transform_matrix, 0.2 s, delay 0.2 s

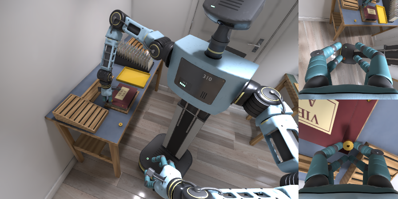R 248 -476 863, 0 0 -100, 68 74 0, 21, tips 18 -18 131, 19 19 131, -19 8 127, -19 -8 127. L 453 80 1113, -24 -63 -74, -90 -14 41, 31, tips 19 24 131, 19 -23 131, -19 -23 131, -19 23 131. Base. Camera 638 140 1667, -56 -39 -73, -66 74 11
right matrix: -0.736 0.677 0.004 0.248 0.677 0.736 0.002 -0.476 -0.001 0.004 -1.000 0.863; gripper: 0.021; thumb: 0.018 -0.018 0.131; index: 0.019 0.019 0.131; middle: -0.019 0.008 0.127; ring: -0.019 -0.008 0.127
left matrix: 0.364 -0.900 -0.238 0.453 -0.766 -0.144 -0.627 0.080 0.530 0.411 -0.742 1.113; gripper: 0.031; thumb: 0.019 0.024 0.131; index: 0.019 -0.023 0.131; middle: -0.019 -0.023 0.131; ring: -0.019 0.023 0.131
base: 0.000 0.000 0.000

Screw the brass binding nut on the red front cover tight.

right matrix: -0.968 -0.251 0.006 0.252 -0.251 0.968 0.002 -0.458 -0.006 0.000 -1.000 0.865; gripper: 0.030; thumb: 0.018 -0.024 0.131; index: 0.019 0.022 0.131; middle: -0.019 0.016 0.128; ring: -0.019 -0.016 0.128
left matrix: 0.364 -0.900 -0.238 0.453 -0.766 -0.144 -0.627 0.080 0.530 0.410 -0.742 1.113; thumb: 0.019 0.023 0.131; index: 0.019 -0.024 0.132
